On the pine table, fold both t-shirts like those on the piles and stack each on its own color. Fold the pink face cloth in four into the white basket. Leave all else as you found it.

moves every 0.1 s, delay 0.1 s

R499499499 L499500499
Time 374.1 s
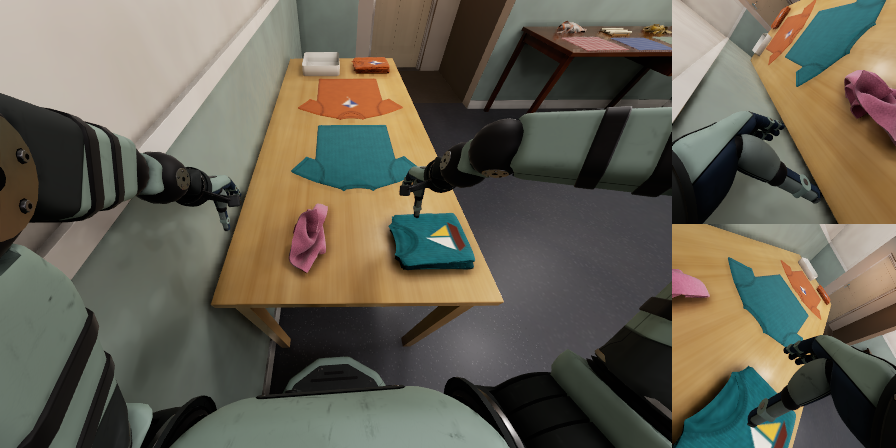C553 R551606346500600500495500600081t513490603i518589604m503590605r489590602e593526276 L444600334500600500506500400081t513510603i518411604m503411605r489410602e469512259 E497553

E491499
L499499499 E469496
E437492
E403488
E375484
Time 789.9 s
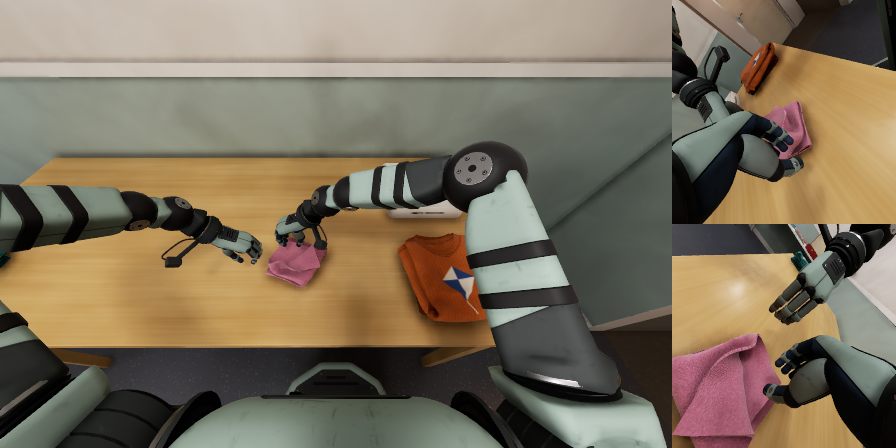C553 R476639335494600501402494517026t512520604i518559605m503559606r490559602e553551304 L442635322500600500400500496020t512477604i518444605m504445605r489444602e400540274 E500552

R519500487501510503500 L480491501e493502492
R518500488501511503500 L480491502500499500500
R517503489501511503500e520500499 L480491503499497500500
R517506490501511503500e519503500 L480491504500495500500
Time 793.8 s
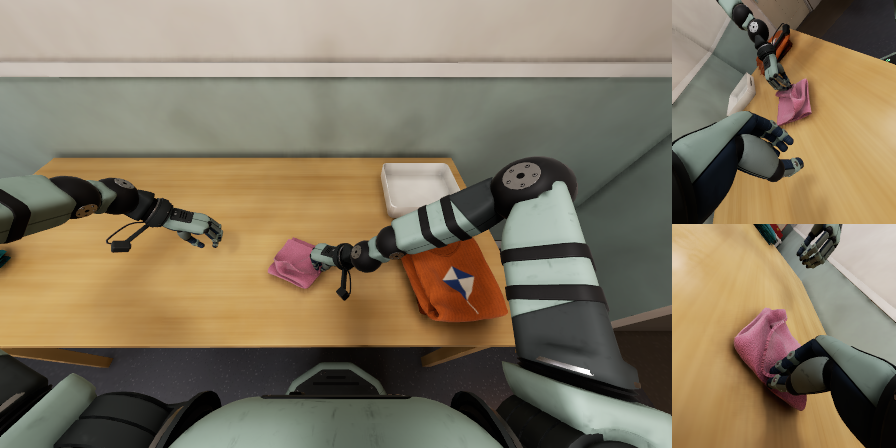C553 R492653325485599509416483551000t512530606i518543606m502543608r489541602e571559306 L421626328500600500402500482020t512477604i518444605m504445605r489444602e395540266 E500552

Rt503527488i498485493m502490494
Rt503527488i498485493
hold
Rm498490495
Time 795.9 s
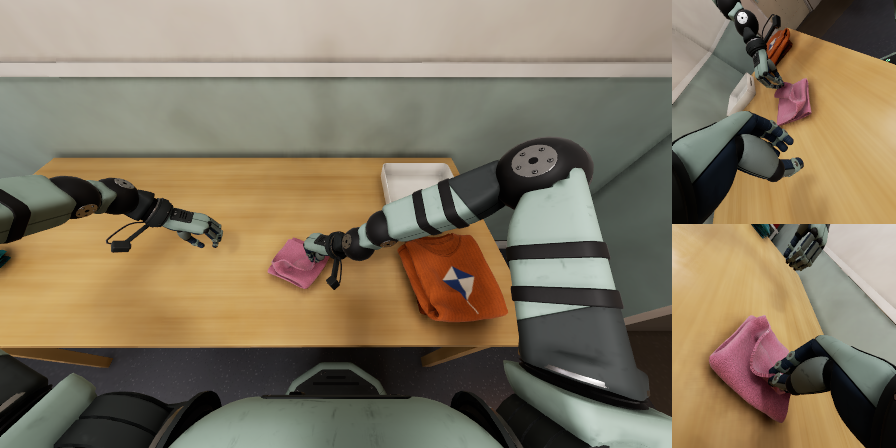C553 R489643329489599507418487556000t512533605i519541605m501541606r489539602e566550303 L421626328500600500402500482020t512477604i518444605m504445605r489444602e395540266 E500552

R498497502
R499498501
hold
hold
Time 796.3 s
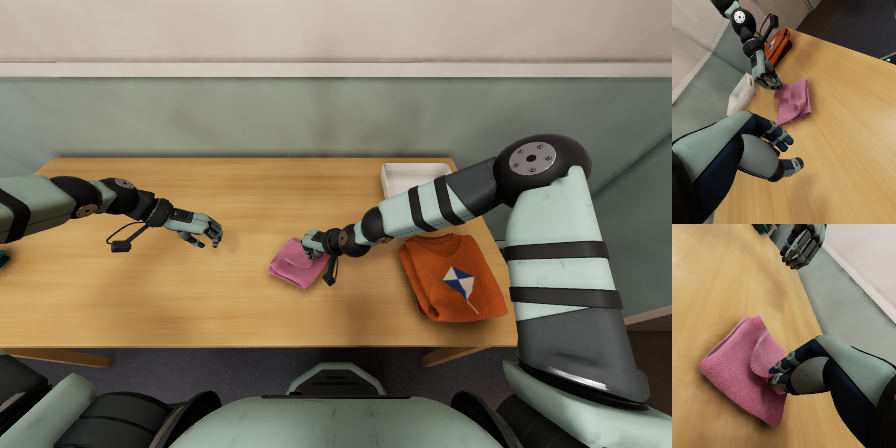C553 R488643329490599507419487557000t512533605i519541605m501541606r489539602e565549303 L421626328500600500402500482020t512477604i518444605m504445605r489444602e395540266 E500552

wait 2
R500498499499501500500
R498496501499502499500
R496493503499503498500
R494491504499504498500
R494491505498505498500
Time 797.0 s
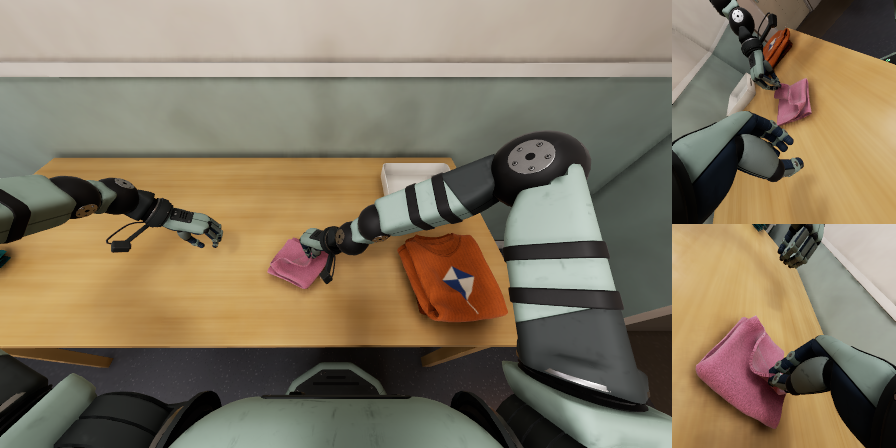C553 R486641330492599506421490560000t512533605i519541605m501541606r489539602e562547302 L421626328500600500402500482020t512477604i518444605m504445605r489444602e395540266 E500552

R493492506498505498500
R493493506498505498500
R493494506499506498500
R492496507499506498500
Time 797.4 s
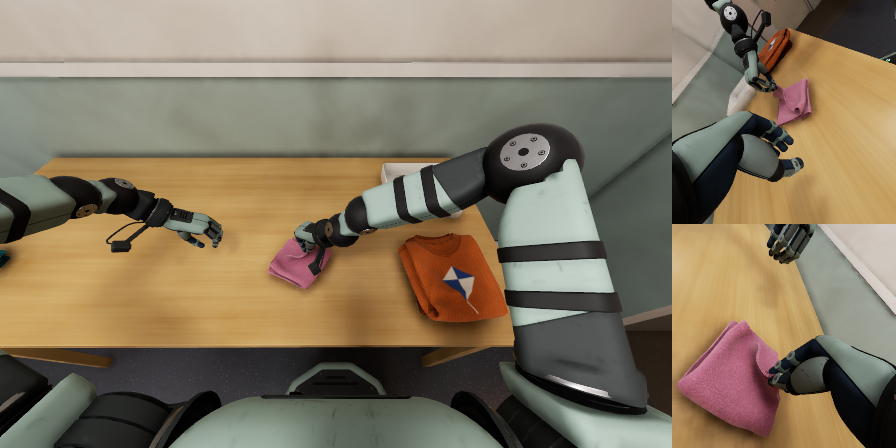C553 R483638333495600504426494567000t512533605i519541605m501541606r489539602e556545301 L421626328500600500402500482020t512477604i518444605m504445605r489444602e395540266 E500552

R492499507498505498500
R492501508498505498500
R492501508498505498500
R491502508498506498500e485508502
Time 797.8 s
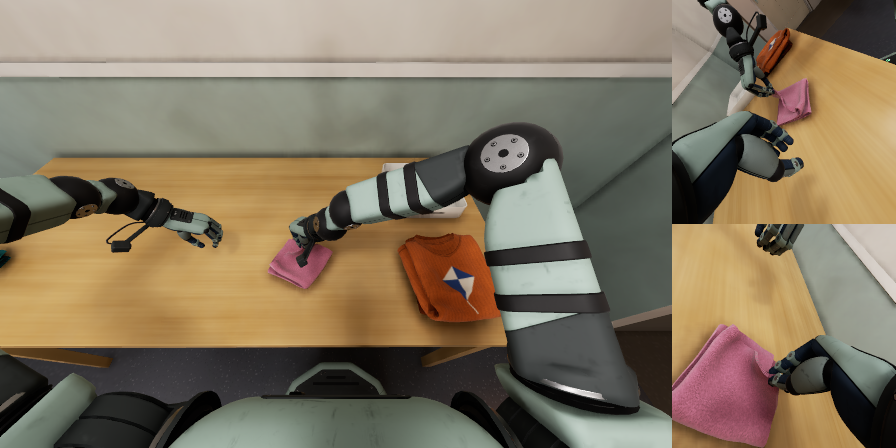C553 R480638337499600501431498572000t512533605i519541605m501541606r489539602e550545301 L421626328500600500402500482020t512477604i518444605m504445605r489444602e395540266 E500552

R491502508498506498500
R491503508498506498500
R493503508498505498500
R494504507498505498500
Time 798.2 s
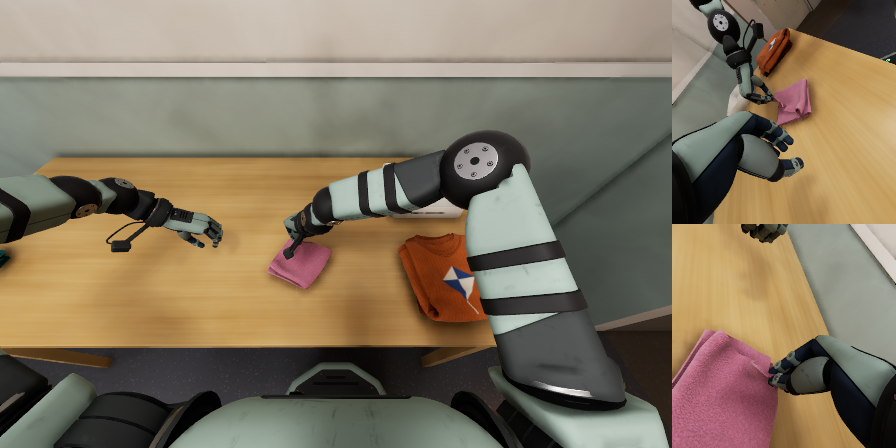C553 R476639341501600498437503578000t512533605i519541605m501541606r489539602e544548302 L422626328500600500402500482020t512477604i518444605m504445605r489444602e395540266 E500552

R495505507499505499500
R495505506499504499500
R496506506499504499500
R496507506499504499500
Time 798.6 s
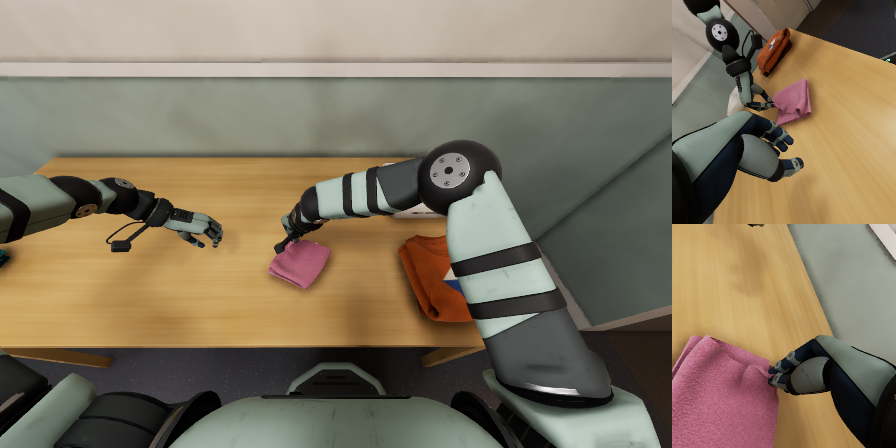C553 R474642343503600495441506581000t512533605i519541605m501541606r489539602e539552302 L422626328500600500402500482020t512477604i518444605m504445605r489444602e395540266 E500552

R497509506499504500500
R498510506499504500500
R498510506499504499500
R498510506499504499500
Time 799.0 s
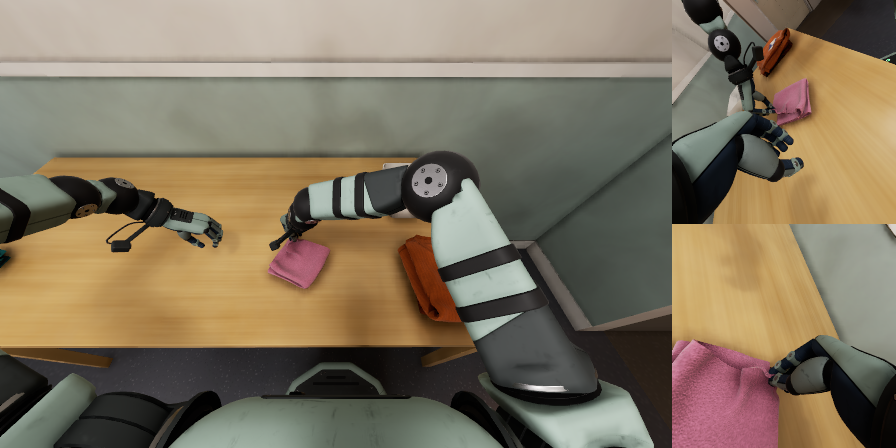C553 R472646346503600493446507584000t512533605i519541605m501541606r489539602e535556302 L422626328500600500402500482020t512477604i518444605m504445605r489444602e395540266 E500552

R498509505
R499508503500502500500
R500505502500502500500
R501503500
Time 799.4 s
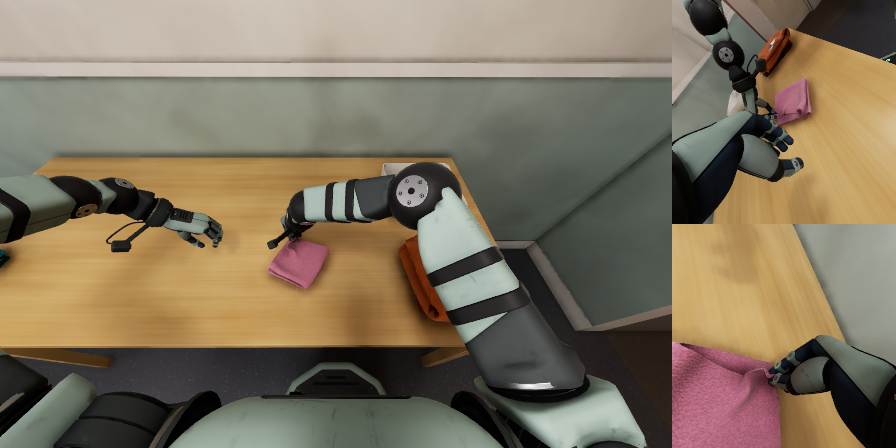C553 R471650348504600492450509586000t512533605i519541605m501541606r489539602e533560303 L422626328500600500402500482020t512477604i518444605m504445605r489444602e395540266 E500552

hold
R501499499
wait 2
R500499501
R499499502
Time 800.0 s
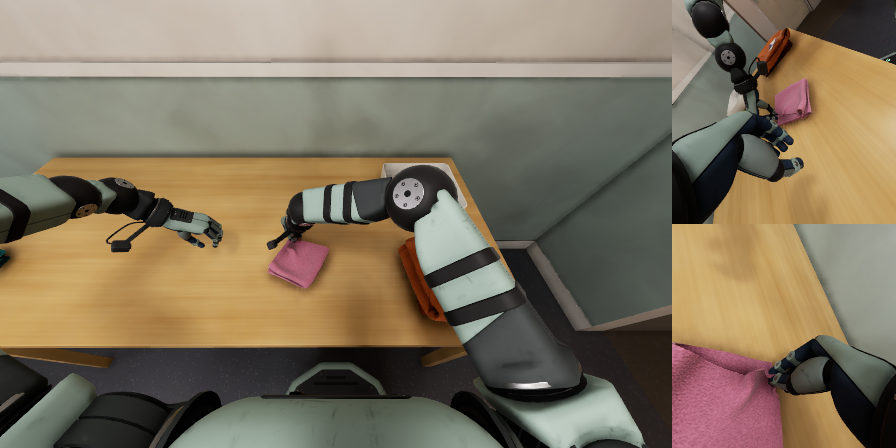C553 R471650349504600492450509586000t512533605i519541605m501541606r489539602e533560303 L422626328500600500402500482020t512477604i518444605m504445605r489444602e395540266 E500552

R499500502501499500500
R499500503
R498500503501499500500
R498500502501499501500
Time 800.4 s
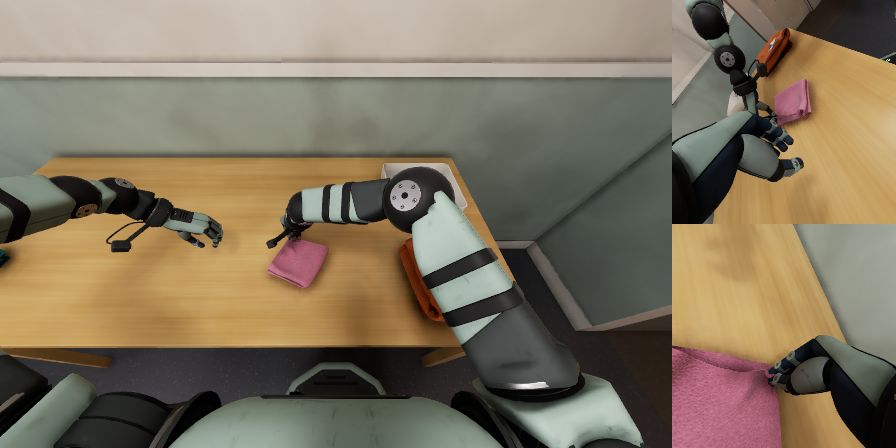C553 R470650351504600493449508586000t512533605i519541605m501541606r489539602e532561302 L422626328500600500402500482020t512477604i518444605m504445605r489444602e395540266 E500552

hold
R501499500
hold
hold
Rt503525489i497487494
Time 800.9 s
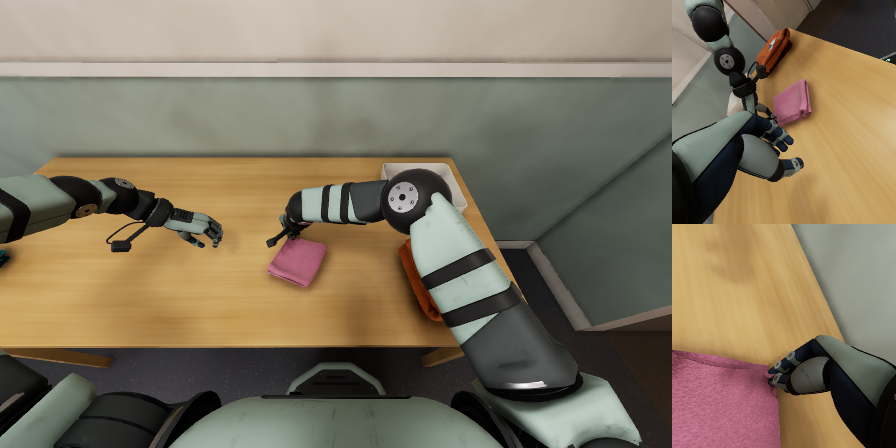C553 R470650351504600494449507586000t512534605i519541605m501541606r489539602e532561303 L422626328500600500402500482020t512477604i518444605m504445605r489444602e395540266 E500552

R501499500t502517493i498493497m502496497r499504500
R500499501501499500500t501501498i499506500m502507499r499513501
R500500501t501490499i500514501m501513500r500515501
R499500501501499501500t501487500i500518501m501514500r501510500
R499500501502500501500t501486500i499514499m501511499r501508499
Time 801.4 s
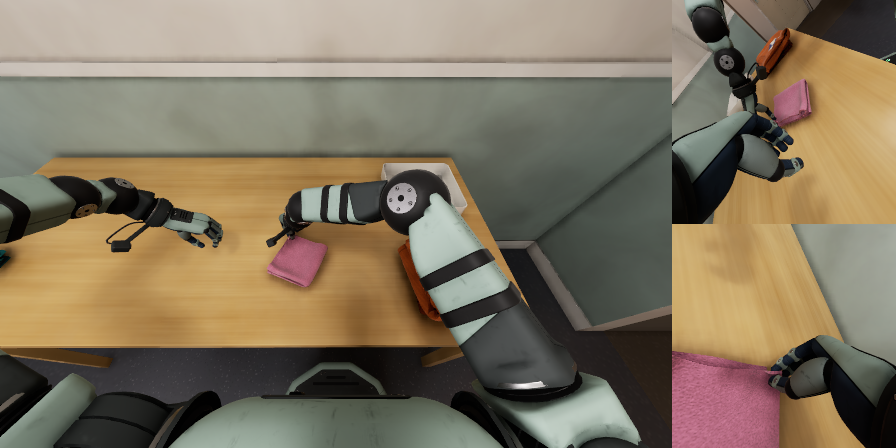C553 R469651352503600495448506585018t513525604i518555606m503554606r489552603e531562303 L422626328500600500402500482020t512477604i518444605m504445605r489444602e395540266 E500552

R500499502502500501500t500494500i499505499m501505499
R500499501501499501500t500499500m500501499
Ri500498500r500502500
R501500500m500499500
